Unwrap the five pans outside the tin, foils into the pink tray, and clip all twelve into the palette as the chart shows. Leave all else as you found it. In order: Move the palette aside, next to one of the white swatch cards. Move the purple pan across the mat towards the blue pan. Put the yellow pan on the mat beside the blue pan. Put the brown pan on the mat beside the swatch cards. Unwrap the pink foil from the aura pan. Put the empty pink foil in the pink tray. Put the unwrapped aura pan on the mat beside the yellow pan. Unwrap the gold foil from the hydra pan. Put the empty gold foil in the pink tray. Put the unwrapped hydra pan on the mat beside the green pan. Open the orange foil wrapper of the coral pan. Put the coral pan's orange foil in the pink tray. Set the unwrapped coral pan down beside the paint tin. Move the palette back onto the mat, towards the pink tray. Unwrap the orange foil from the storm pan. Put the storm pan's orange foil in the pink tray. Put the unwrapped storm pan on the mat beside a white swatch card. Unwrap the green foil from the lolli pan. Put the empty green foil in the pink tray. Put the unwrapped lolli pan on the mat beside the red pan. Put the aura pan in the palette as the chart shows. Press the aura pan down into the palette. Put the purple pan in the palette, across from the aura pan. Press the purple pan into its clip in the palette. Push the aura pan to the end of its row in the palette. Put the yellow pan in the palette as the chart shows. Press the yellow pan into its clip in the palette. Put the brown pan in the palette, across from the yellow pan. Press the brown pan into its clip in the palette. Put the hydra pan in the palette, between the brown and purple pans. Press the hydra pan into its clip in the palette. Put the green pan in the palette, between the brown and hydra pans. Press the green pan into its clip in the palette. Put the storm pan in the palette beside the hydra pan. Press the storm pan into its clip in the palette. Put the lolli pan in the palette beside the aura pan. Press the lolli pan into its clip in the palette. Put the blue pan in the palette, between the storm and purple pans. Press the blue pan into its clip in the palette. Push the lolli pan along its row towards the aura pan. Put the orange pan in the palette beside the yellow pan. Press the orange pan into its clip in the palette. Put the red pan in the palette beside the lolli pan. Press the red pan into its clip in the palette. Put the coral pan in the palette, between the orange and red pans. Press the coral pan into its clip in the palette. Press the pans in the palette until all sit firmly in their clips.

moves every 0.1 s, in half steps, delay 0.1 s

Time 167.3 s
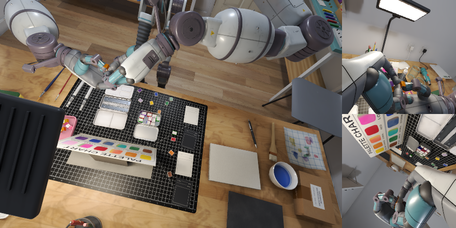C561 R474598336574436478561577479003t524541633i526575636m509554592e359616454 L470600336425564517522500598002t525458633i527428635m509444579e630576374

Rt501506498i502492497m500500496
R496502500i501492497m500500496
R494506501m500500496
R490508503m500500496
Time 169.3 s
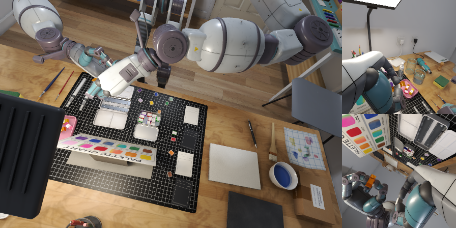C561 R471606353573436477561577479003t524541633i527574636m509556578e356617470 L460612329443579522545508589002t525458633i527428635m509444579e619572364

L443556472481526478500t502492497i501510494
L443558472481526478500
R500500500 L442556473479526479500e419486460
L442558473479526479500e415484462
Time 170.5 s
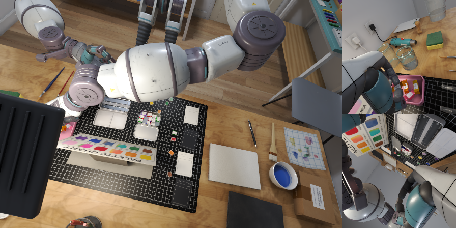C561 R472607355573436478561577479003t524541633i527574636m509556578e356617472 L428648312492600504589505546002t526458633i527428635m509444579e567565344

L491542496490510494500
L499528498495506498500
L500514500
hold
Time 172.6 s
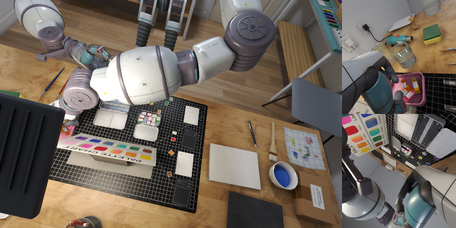C561 R472607355573436478561577479003t524541633i527574636m509556578e356617472 L426651311494600501590505543011t525464633i526420635m509445591e562566343

L550446520517478518500
L555444522518476520500
L558444523518474520500
L556446524518474520500
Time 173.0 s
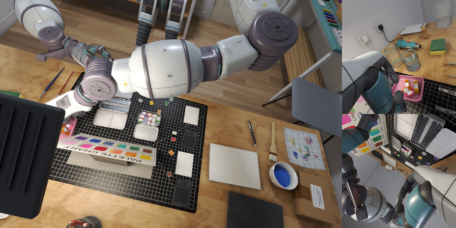C561 R472607355574436478561577479003t524541633i527574636m509556578e355617472 L435639315482598510582509557011t525464633i526420635m509445593e578566345

L556446524518474520500
L556446524519476522500e585506531
L557448525519476522500
L557446525518476520500
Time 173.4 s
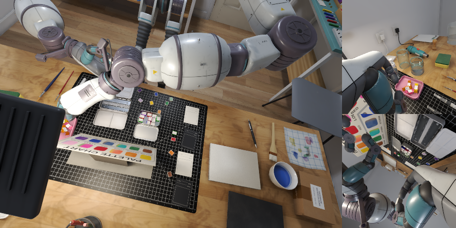C561 R472607355574436478561577479003t524541633i527574636m509556578e355617472 L446628320465592517568512573011t525464633i526420635m509445593e596568351

L556446526520474519500
L555446525520474519500
L556448526519476522500
R501496493 L557448525519476522500e572506547
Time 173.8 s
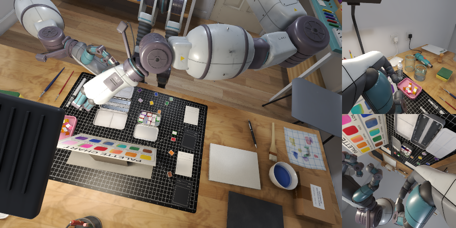C561 R472607355574436478561577479003t524541633i527574636m509556578e355617472 L457616325449584520551511585011t525464633i526420635m509445593e613571359

R504490477 L557448525518474520500e569500546
R505482459 L553448526518476520500
R506476444e506496444 L551452527518476520500
R506472437 L539462522516480516500
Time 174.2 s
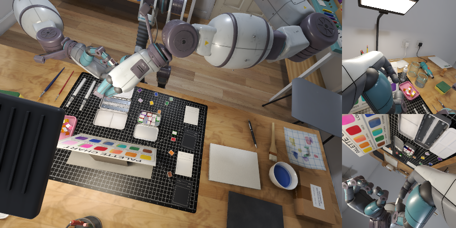C561 R472605351574436478561577479003t524541633i527574636m509556578e356617468 L468604331434573519533506594011t525464633i526420635m509445593e627572369

R507474442 L520478519511484512500
R505480451 L499498514507492508500
R501486465 L485512510
R502490478 L484514504
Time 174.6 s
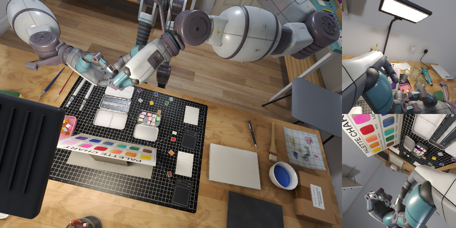C561 R474600339574436478561577479003t524541633i527574636m509556578e358616456 L473599334425564516522500598011t525464633i526420635m509445593e633574375

L490508503
hold
hold
hold
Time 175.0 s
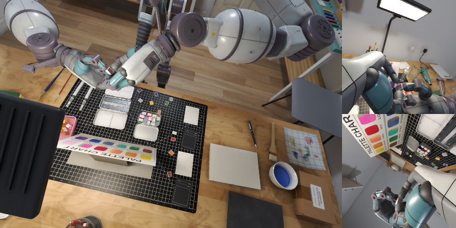C561 R474598336574436478561577479003t524541633i527574636m509556578e359616454 L471600335425564517522500598011t525464633i526420635m509445593e631576374

Rt500506497 Lt499497500i500503500
Lt500496500i501504500
Li501504500
Lt500497500i500504500
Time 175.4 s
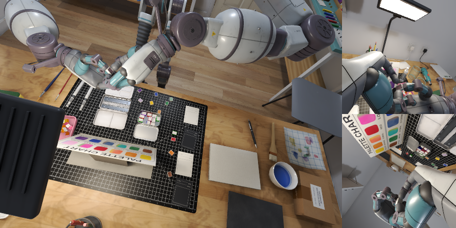C561 R474598336574436478561577479004t524541633i527574636m509556578e359616454 L471600335425564517522500598007t524462633i526422635m509445593e631576374

Lt500503500i500504500
Lt500503500i500504500
Li501504500
Li501504500
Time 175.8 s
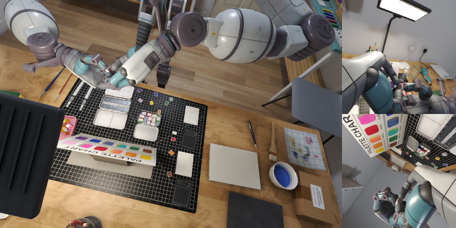C561 R474598336574436478561577479004t524541633i527574636m509556578e359616454 L471600335425564517522500598006t524462633i527427635m509445593e631576374

Li501504500
Lt500498500i499500500
R499500498 Lt500496499i500501499m500500499
Lt500494498i500503498m500501496
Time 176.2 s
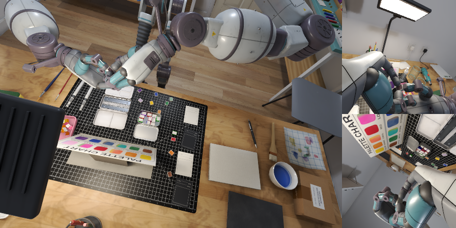C561 R474598336574436478561577479004t524541633i527574636m509556578e359616454 L471600335425564517522500598005t524463633i527430635m509445593e631576374

Lt500494498i501504498
Lm500500496
L500500500t501495499i501506498m500500496
Lm500500496
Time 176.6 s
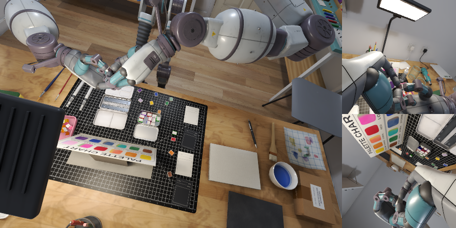C561 R474598336574436478561577479004t524541633i527574636m509556578e359616454 L471600335425564517522500598001t524459632i527430635m509446589e631576374

Lm500500496
Li501506497m500500496
Lm500500496
Rt500503499i500497499 Lm500500496
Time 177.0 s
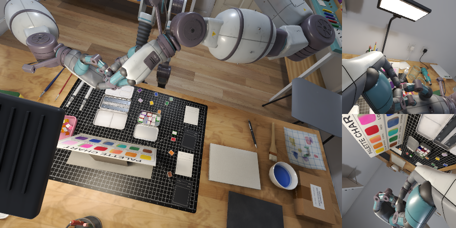C561 R474599336574436478561577479004t524541633i527574636m509556578e359616454 L471600335425564517522500598000t524459633i527430636m509446583e631576374

Rt499500500i500499500
Rt500499500i500501500 Lm500499498
hold
Rt501499500i500502500
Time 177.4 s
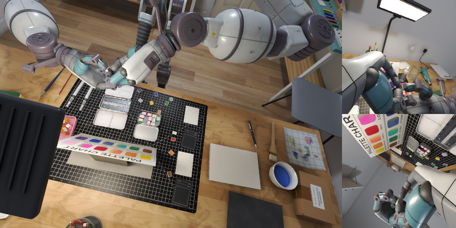C561 R474599336574436478561577479004t523540633i527574636m509556578e359616454 L471600335425564517522500598001t524459633i527430636m509446579e631576374

Rt500498500
Rt500496500i499503500
hold
Rt500499500i500502500m500499503
